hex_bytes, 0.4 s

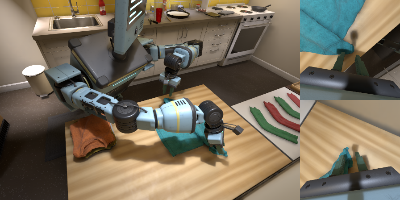R 334 582 334, 46 87 -20, -41 1 -91, 33. L 128 576 689, -1 100 0, -81 -1 58, 33. Base. Camera 648, 3 68 73, 100 -4 0

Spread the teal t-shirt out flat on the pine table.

71488665F75B6CF944B378FA7EF7298027F7592B3E800800800
